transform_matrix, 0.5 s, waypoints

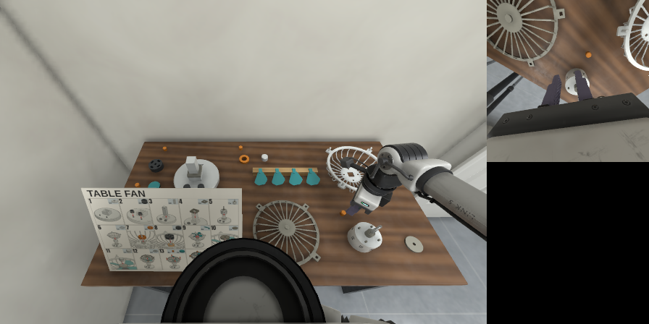R 498 -329 166, 0 0 -100, 79 -61 0, 28. Base. Head 0 52. Camera 246 0 700, 62 0 -78, 0 -100 0
matrix: 0.612 0.791 -0.003 0.498 0.791 -0.612 0.002 -0.329 -0.001 -0.004 -1.000 0.166; gripper: 0.028
base: 0.000 0.000 0.000
head: -0.001 0.900

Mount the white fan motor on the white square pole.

matrix: 0.618 0.786 -0.005 0.450 0.786 -0.618 -0.002 -0.402 -0.005 -0.002 -1.000 0.164
base: -0.001 0.000 0.000
head: -0.003 0.898
